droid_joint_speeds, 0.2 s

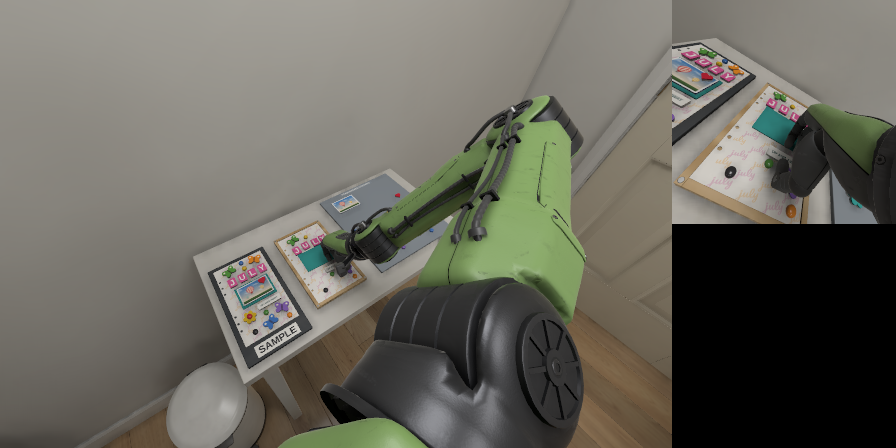R joints -53 94 124 -41 112, 361 -376 5, 4 9 -100, 95 -31 1, 10, tips 17 30 106, 17 65 108, 6 43 74, -10 40 67. Torso joints 678. Base. Head -51 48. Camera 99 -62 624, 42 -52 -75, -78 -63 0

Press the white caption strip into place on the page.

[0.06, -0.19, -0.13, 0.31, -0.18, 0.90, 0.000, 0.000, 0.000, 0.000, 0.000, 0.000, 0.000, 0.000, 0.000, 0.000, 0.000, -0.007, -0.002, 0.000, 0.000, 0.00, 0.00, 0.00]
